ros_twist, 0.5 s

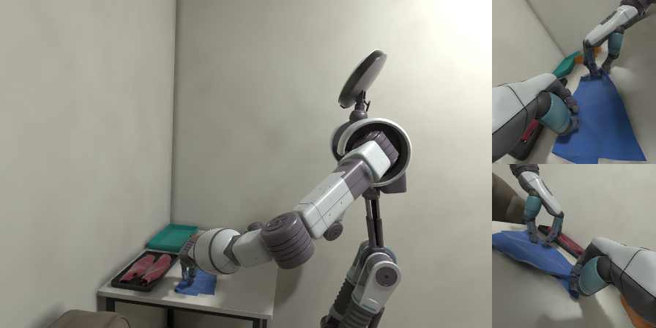R 618 0 24, 43 9 -90, 87 21 44, 0, tips 20 49 152, 27 65 155, 6 64 154. L 673 156 24, 11 -21 -97, -48 85 -24, 9, tips 22 -44 153, 30 -73 155, 6 -74 155. Base. Camera 266 1400 704, 16 -98 -14, -98 -17 6

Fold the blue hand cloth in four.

right_twist: {linear: {x: 0.001, y: 0.028, z: 0.000}, angular: {x: 0.00, y: 0.00, z: 0.00}}
right_gripper: {position: 0.000}
right_thumb: {thumb_x: 0.000, thumb_y: 0.000, thumb_z: 0.000}
right_index: {index_x: 0.000, index_y: 0.000, index_z: 0.000}
right_middle: {middle_x: 0.000, middle_y: 0.000, middle_z: 0.000}
left_twist: {linear: {x: 0.000, y: 0.029, z: 0.000}, angular: {x: 0.00, y: 0.00, z: 0.00}}
left_gripper: {position: 0.011}
left_thumb: {thumb_x: -0.002, thumb_y: 0.002, thumb_z: 0.001}
left_index: {index_x: 0.000, index_y: 0.000, index_z: 0.000}
left_middle: {middle_x: 0.000, middle_y: 0.000, middle_z: 0.000}
cmd_vel: {linear: {x: 0.000, y: 0.000}, angular: {z: 0.000}}
